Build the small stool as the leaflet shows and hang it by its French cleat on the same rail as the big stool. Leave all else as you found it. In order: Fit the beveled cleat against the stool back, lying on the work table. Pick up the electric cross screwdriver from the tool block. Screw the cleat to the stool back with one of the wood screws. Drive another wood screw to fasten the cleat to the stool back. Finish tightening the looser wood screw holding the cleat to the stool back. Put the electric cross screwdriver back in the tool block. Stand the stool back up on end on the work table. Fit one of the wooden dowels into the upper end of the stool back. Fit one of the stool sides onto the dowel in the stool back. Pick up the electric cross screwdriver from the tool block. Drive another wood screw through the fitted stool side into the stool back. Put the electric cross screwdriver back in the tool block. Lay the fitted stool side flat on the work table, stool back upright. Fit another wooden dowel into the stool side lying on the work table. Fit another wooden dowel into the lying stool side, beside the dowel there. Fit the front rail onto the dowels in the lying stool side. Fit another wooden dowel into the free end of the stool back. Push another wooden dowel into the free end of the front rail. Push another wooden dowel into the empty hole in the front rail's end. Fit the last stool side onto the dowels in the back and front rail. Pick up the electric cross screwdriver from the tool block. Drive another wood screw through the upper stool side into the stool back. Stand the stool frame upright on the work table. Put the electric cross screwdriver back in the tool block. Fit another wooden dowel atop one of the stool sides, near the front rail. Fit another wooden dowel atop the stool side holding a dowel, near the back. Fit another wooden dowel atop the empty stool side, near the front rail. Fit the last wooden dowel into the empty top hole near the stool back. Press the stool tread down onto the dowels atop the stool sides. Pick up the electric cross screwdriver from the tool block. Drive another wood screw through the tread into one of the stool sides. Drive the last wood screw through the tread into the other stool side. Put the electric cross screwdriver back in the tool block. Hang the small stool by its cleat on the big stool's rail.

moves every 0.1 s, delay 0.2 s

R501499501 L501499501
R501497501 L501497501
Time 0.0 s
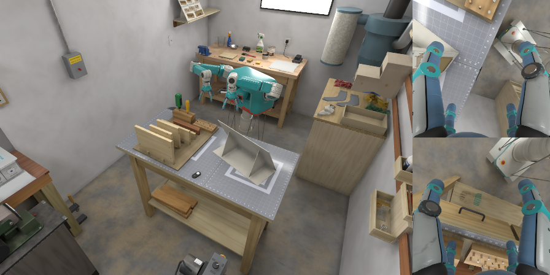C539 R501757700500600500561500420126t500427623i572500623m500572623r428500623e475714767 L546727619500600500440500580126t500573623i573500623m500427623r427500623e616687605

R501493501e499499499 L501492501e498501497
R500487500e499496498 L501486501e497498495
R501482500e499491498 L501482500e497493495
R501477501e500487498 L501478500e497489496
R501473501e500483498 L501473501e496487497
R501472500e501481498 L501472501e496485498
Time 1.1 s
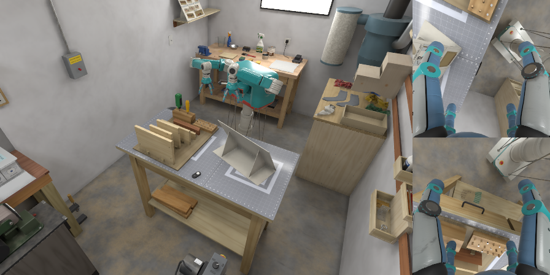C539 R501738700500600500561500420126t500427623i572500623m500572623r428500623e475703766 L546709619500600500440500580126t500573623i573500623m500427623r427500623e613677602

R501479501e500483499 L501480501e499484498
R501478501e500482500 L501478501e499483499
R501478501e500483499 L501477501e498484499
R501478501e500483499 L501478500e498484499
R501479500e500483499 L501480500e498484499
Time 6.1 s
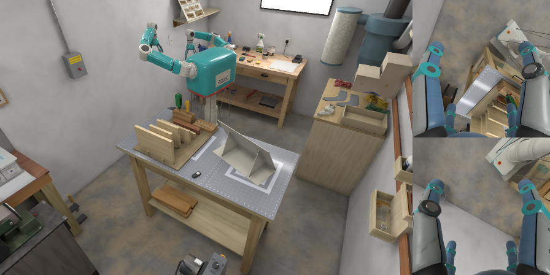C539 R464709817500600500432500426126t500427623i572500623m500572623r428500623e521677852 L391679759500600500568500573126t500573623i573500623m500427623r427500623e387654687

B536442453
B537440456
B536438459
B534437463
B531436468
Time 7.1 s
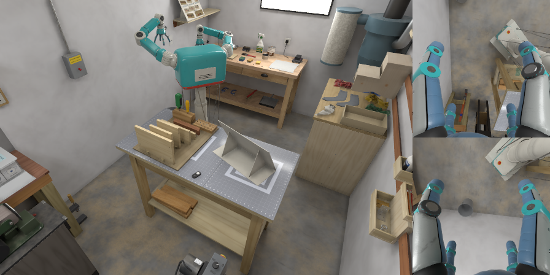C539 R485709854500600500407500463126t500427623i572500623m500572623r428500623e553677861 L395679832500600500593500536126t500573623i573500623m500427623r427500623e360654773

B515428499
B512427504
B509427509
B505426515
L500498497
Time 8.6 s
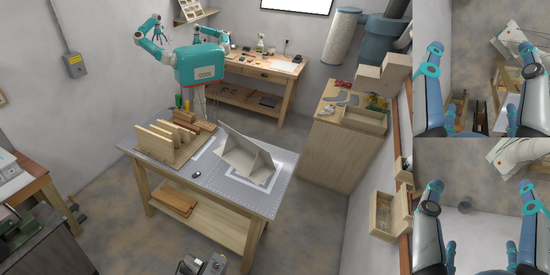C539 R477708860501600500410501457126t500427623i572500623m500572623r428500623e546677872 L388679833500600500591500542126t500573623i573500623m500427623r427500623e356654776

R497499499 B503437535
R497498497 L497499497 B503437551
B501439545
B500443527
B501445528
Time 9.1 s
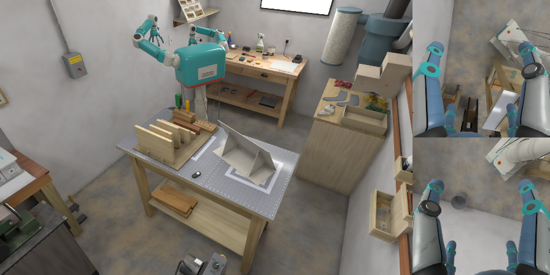C539 R464709858500600500417500444126t500427623i572500623m500572623r428500623e532677880 L380679818500600500583500555126t500573623i573500623m500427623r427500623e357654759

B503446542
B504447553
B504449558
L501498498 B504452559
R501499500 B504454557
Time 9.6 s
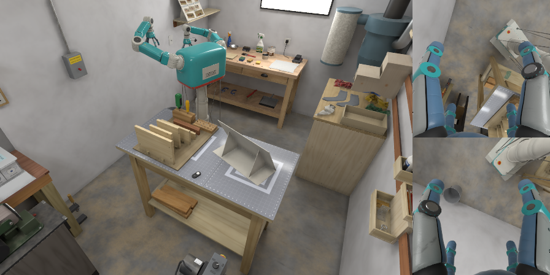C539 R450709853500600500427500431126t500427623i572500623m500572623r428500623e514677885 L374679800500600500573500568126t500573623i573500623m500427623r427500623e361654738

B504456561
L499499499 B505458567
B505460567
B506462570
R500499500 L501499500 B506465572
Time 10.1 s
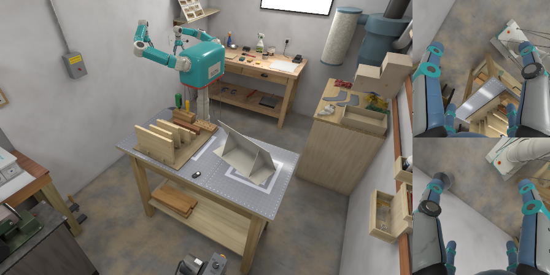C539 R430709841500600500446500416126t500427623i572500623m500572623r428500623e485677888 L370679771500600500554500584126t500573623i573500623m500427623r427500623e372654708

B507467581
B507469589
L499499498 B506471594
B504474595
B503477593
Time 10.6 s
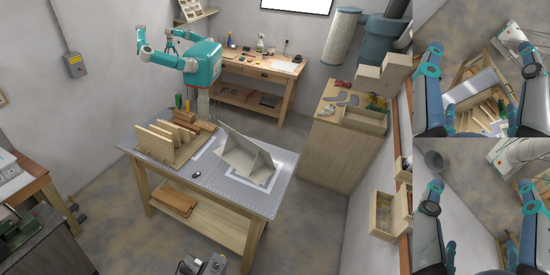C539 R411709825500600500470500405126t500427623i572500623m500572623r428500623e453677884 L371679741500600500530500595126t500573623i573500623m500427623r427500623e390654681

R501499499 B502481591
B502484592
L500499499 B501487593
B501490594
B501494591
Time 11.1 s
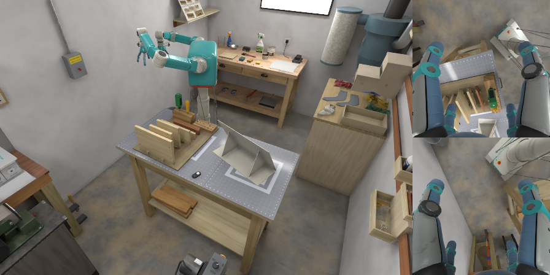C539 R394709799500600500502500400126t500427623i572500623m500572623r428500623e415677869 L383679707500600500499500600126t500573623i573500623m500427623r427500623e420654657

B502498588
B502501588
B503504589
B505507588
B506510586
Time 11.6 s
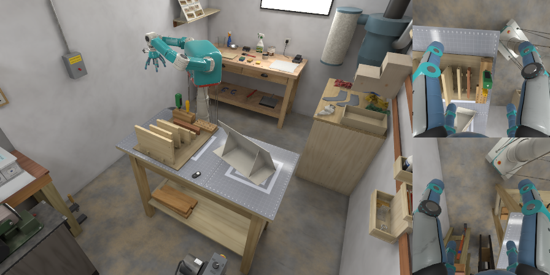C539 R387709769500600500535500406126t500427623i572500623m500572623r428500623e383677841 L406679678500600500466500594126t500573623i573500623m500427623r427500623e458654642

B505513584
B505516578
B505520573
B505523565
L500499500 B504526562
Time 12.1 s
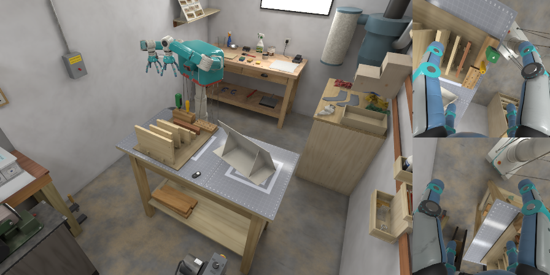C539 R388709734500600500565500424126t500427623i572500623m500572623r428500623e360677801 L438679656500600500435500576126t500573623i573500623m500427623r427500623e499654640

B503529561
B501532558
B501535556
B501538556
R501499500 B501541554
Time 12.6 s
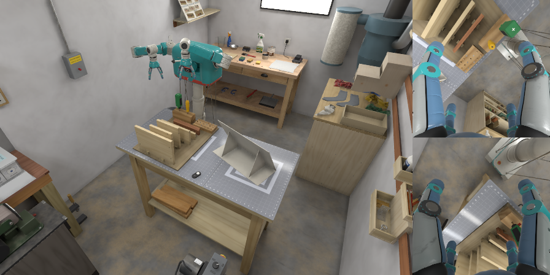C539 R398709705500600500585500448126t500427623i572500623m500572623r428500623e350677759 L469679645500600500415500553126t500573623i573500623m500427623r427500623e532654649

B501544551
B501546549
B502549547
B504551554
B506553559
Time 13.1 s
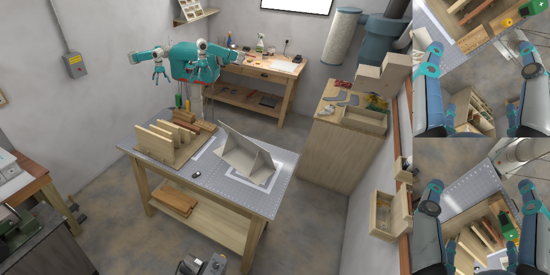C539 R412709684499600500595501470126t500427623i572500623m500572623r428500623e353677724 L495679644500600500405500531126t500573623i573500623m500427623r427500623e557654664

L503500498 B509555550
B510557542
B510559536
B509561531
B508563527
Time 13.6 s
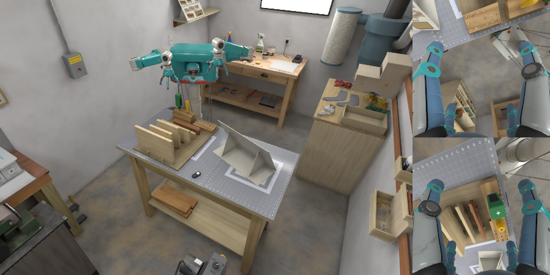C539 R432709667499600500600501495126t500427623i572500623m500572623r428500623e364677691 L523679649500600500400500505126t500573623i573500623m500427623r427500623e577654685

B507564524
B507566522
B508566524
B511567529
B514566530
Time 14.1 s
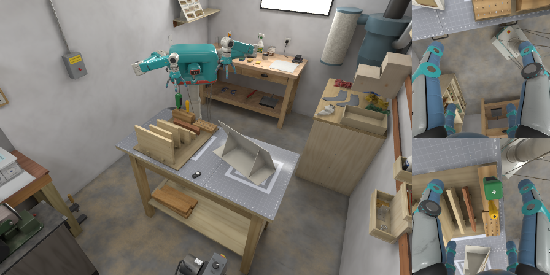C539 R444709660499600500600501510126t500427623i572500623m500572623r428500623e375677672 L537679656500600500400500491126t500573623i573500623m500427623r427500623e586654699

B516565530
B518564529
B519564528
B520563526
B500500484
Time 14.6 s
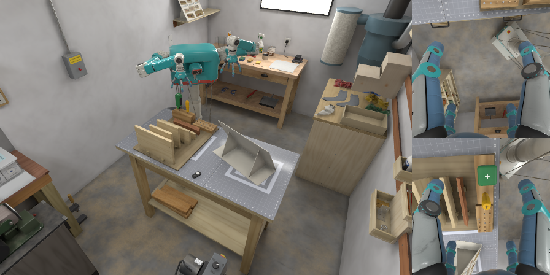C539 R454709658500600500598500519126t500427623i572500623m500572623r428500623e385677664 L547679663500600500402500482126t500573623i573500623m500427623r427500623e592654711

B492499451
R494498507 L494498506 B494498452
R488493515 L486489517
R501498501 L501499502
hold
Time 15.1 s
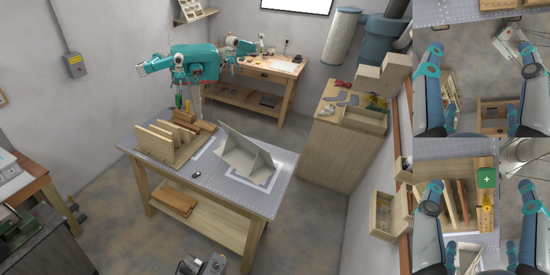C539 R451708661500600499599500516126t500427623i572500623m500572623r428500623e384677667 L544678662501600500401501486126t500573623i573500623m500427623r427500623e593654708

hold
hold
hold
hold
hold
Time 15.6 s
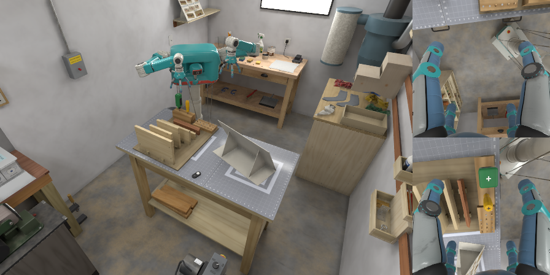C539 R452709659500600500599500515126t500427623i572500623m500572623r428500623e383677667 L544679660500600500401501486126t500573623i573500623m500427623r427500623e592654707

hold
B500500500
L498497504
hold
hold
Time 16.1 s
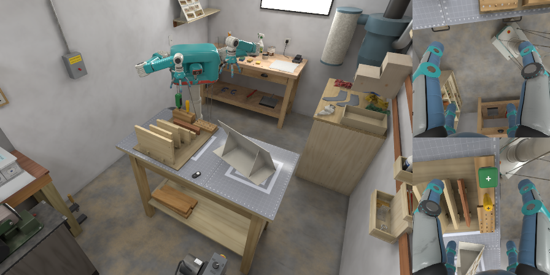C539 R452709658500600500599500515126t500427623i572500623m500572623r428500623e383677667 L545679659500600500401500486126t500573623i573500623m500427623r427500623e592654707

hold
R497499496500497500500t500503501i495500502m500495502r505500502
R496498491500492500500t500514504i479500505m500479505r521500505e495494502
R493498482500485500500t500504500i496500500m500496500r504500500e492486504
R490499474500478500500t500501499i501500498m500501498r499500498e491483505
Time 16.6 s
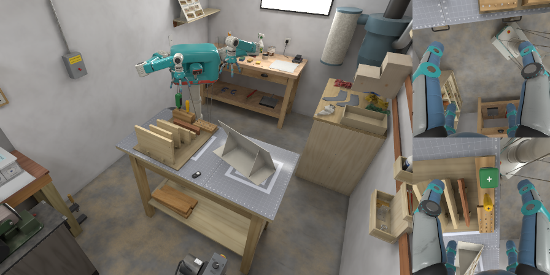C539 R452709658500600500598500519126t500429624i570500624m500570624r430500624e383677667 L545679660500600500401500486126t500573623i573500623m500427623r427500623e592654707

R488504470500472500500t500498498i505500497m500505497r495500497e492485505
R488510470499469499500t500501499i500500498m500500498r500500498e493497503
R491520477499468499500t500504499i498500499m500498499r502500499e496510500
R494530485499467500500t500505499i497500499m500497499r503500499e497517499
R496538491499467500500t500505500i496500500m500496500r504500500
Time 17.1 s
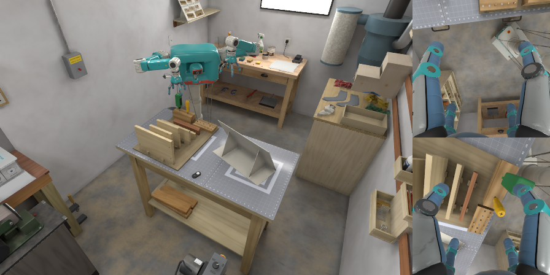C539 R446712643500600500579500561116t500435624i564500624m500564624r436500624e380671669 L545679660500600500401500486126t500573623i573500623m500427623r427500623e592654707

R497542494500468500500t500507500i495500500m500495500r505500500
R498543496500468500500t500508500i495500500m500495500r505500500
R498543496499467500500t500505500i492500500m500492500r508500500
R498542496499468499500t500506500i495500500m500495500r505500500
R498541496500469499500t500506500i495500500m500495500r505500500
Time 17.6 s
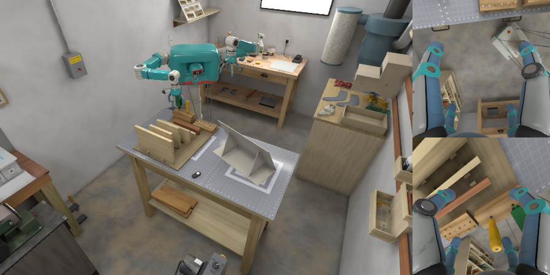C539 R444734638500600500530500595099t500445623i558500623m500558623r442500623e378682668 L545679660500600500401500486126t500573623i573500623m500427623r427500623e592654707

R498536496500473500500t500506500i495500500m500495500r505500500
R499530497499479500500t500506500i495500500m500495500r505500500
R499522499499486500500t500505500i495500500m500495500r505500500
R500516501500492500500t500506500i495500500m500495500r505500500
R500511501i495500500m500495500r505500500e502503500
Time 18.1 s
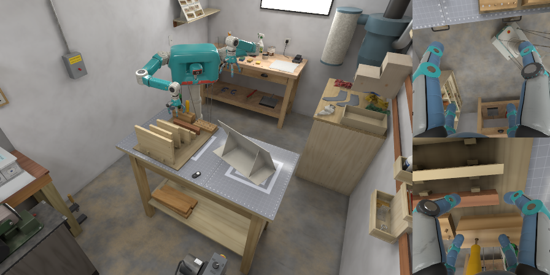C539 R444754636500600500481500598082t500454623i550500623m500550623r450500623e379693669 L545679660500600500401500486126t500573623i573500623m500427623r427500623e592654707

R500508501t500504500i492500500m500492500r508500500
R500507500t500505500i495500500m500495500r505500500
R499508501t500505500i495500500m500495500r505500500
R499507501t500505500i495500500m500495500r505500500
R500507501i495500500m500495500r505500500
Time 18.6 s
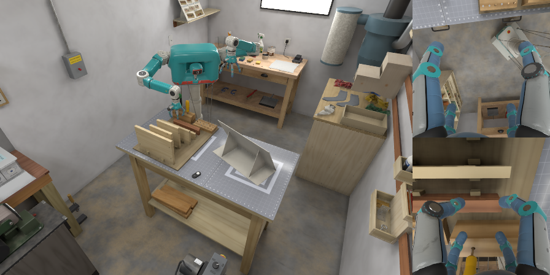C539 R444761635500600500477500597067t500461623i542500623m500542623r458500623e380696669 L545679660500600500401500486126t500573623i573500623m500427623r427500623e592654707

R500507501i495500500m500495500r505500500
R500506501t500509498i488500498m500488498r512500498
R500503501t500501500i498500500m500498500r502500500
Rt500498500
hold
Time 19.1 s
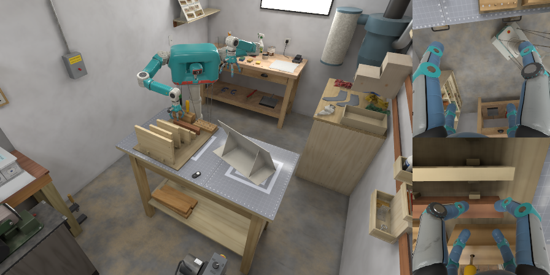C539 R444765636500600500477500597049t500469622i532500623m500532622r468500622e380699669 L545679660500600500401500486126t500573623i573500623m500427623r427500623e592654707

hold
hold
hold
R500498502
R500497502
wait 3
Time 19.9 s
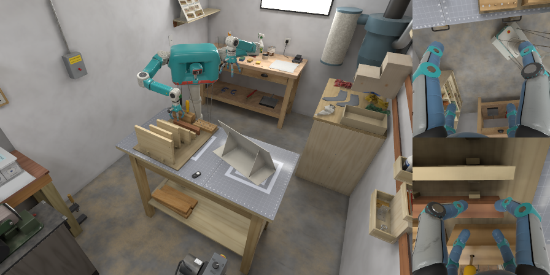C539 R444765636500600500477500597056t500465623i535500623m500535623r465500623e380699669 L545679660500600500401500486126t500573623i573500623m500427623r427500623e592654707

L498500501498501502500
L494502502496502506500e508501507
L489507502492504511500e514501513
L483511501488506516500
L478515501485508521500
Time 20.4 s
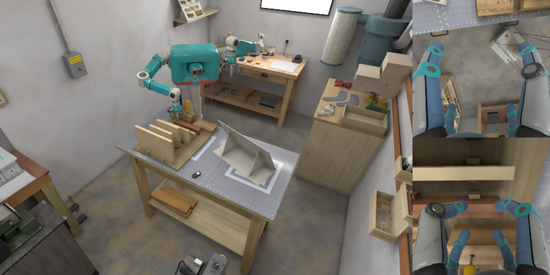C539 R444765636500600500477500597056t500465623i535500623m500535623r465500623e380699669 L543680660494600496401494488126t500573623i573500623m500427623r427500623e593654708

L476517500483509524500
L475518500483509525500e526537518
L474518500483509525500e522538517
L474518500482509526500
R499498501 L474517500482509526500
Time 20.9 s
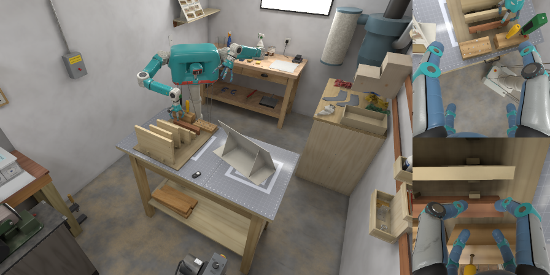C539 R444765636500600500477500597056t500465623i535500623m500535623r465500623e380699669 L530689659453584473412455511126t500573623i573500623m500427623r427500623e605666717

L474518500482509525500
L474519499482510525500
L473519499482510525500
L473519499483509525500
L476517499485508523500
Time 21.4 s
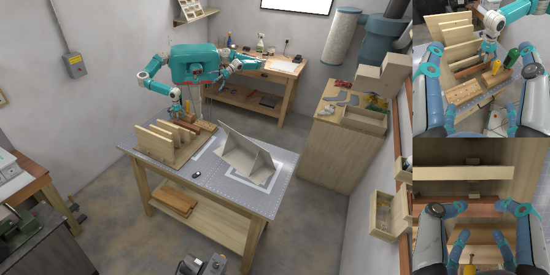C539 R443765636500600500477500597056t500465623i535500623m500535623r465500623e380699669 L515699658417542463445429544126t500573623i573500623m500427623r427500623e612689724

L480514499487506519500
L485510499490504513500
L491506500493503508500
L496502501
hold
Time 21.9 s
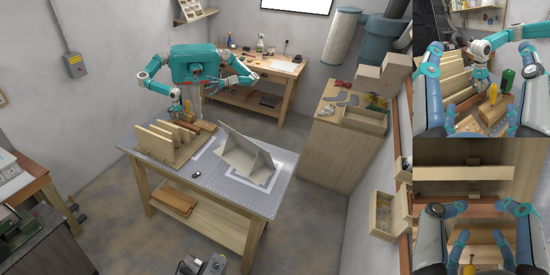C539 R443765636500600500477500597056t500465623i535500623m500535623r465500623e380699669 L504706657405503468476429566126t500573623i573500623m500427623r427500623e602724725

L499498501500500500500
hold
L500499501
L500499502501500501500
L500497502502500502500
L499495503504501503500
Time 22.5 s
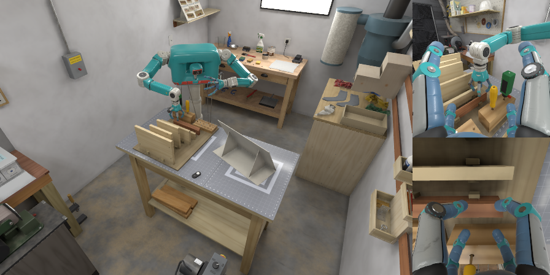C539 R443765636500600500477500597056t500465623i535500623m500535623r465500623e380699669 L503706657405500469478429567126t500573623i573500623m500427623r427500623e599728726

L499494503507502505500e501498499
L499492503510502507500e502497500
L499491503512502508500e501497500
L499489504515502510500e501498500
L499488503518503511500e501499499
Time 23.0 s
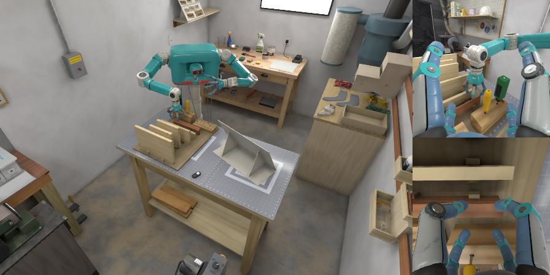C539 R443765636500600500477500597056t500465623i535500623m500535623r465500623e380699669 L503704658404496471485421560126t500573623i573500623m500427623r427500623e599727726

L500487503520504513500e501498499
L501486502523504514500e501498499
L501485502525504515500e501498500
L502484501527505516500e501497499
L503484499530506517500e502496499
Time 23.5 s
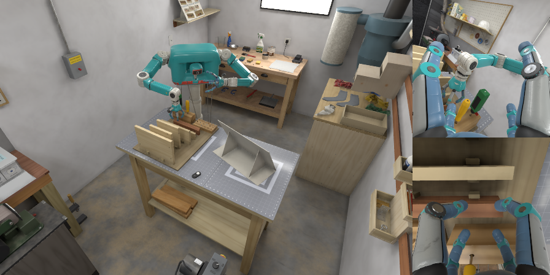C539 R443765636500600500477500597056t500465623i535500623m500535623r465500623e380699669 L503698659405485473508404528126t500573623i573500623m500427623r427500623e600726725

L504485497532506518500e502497499
L505485495534507519500e502497499
L505486494536508520500e502496499
L506488492538508521500e502496499
L507491491539509521500e502496499
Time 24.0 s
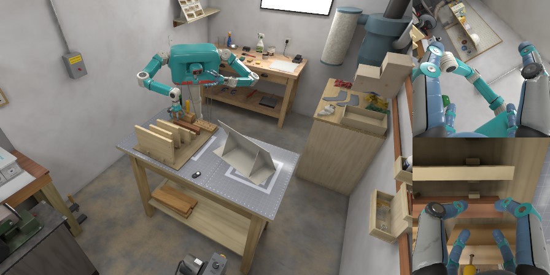C539 R444765636500600500477500597056t500465623i535500623m500535623r465500623e380699669 L505690657409470470539413470126t500573623i573500623m500427623r427500623e601724724

L507493489541510521500e502496499
L507495488542510522500e502495499
L506498487543510523500e502495499
L506501487544511523500
L505505487545511523500
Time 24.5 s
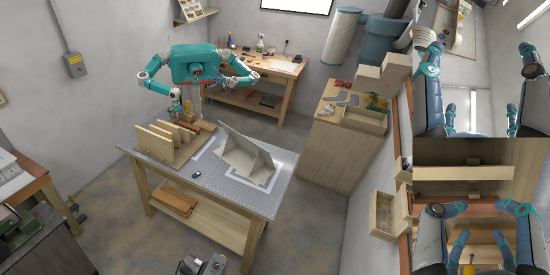C539 R443765636500600500477500597056t500465623i535500623m500535623r465500623e380699669 L509686651417462458552478417126t500573623i573500623m500427623r427500623e602721724

L505508488546511523500
L503509490546511523500
L502511492546511524500
L500514494546511524500
L499515496546510523500
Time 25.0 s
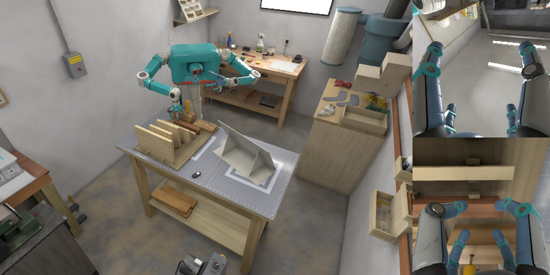C539 R443765636500600500477500597056t500465623i535500623m500535623r465500623e380699669 L511690643423469444524567430126t500573623i573500623m500427623r427500623e603718723

L498515498545510523500
L497515501545510523500e504491499
L496515503544509522500e503493499
L495514506544509522500e502495500
L495512508543508521500e502494500
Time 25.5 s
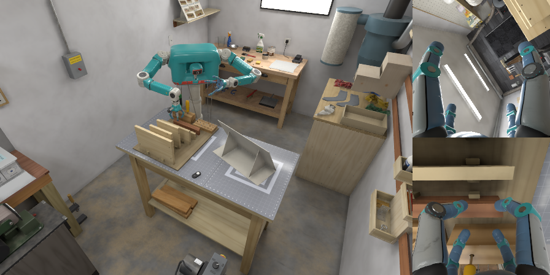C539 R444765636500600500477500597056t500465623i535500623m500535623r465500623e380699669 L511699641422486439477597507126t500573623i573500623m500427623r427500623e605715723

L494510510541508520500e502495499
L493508511539508519500e502495499
L494507512538507518500e502496500
L495505512536506517500e501496500
L495503512534506516500e501497500
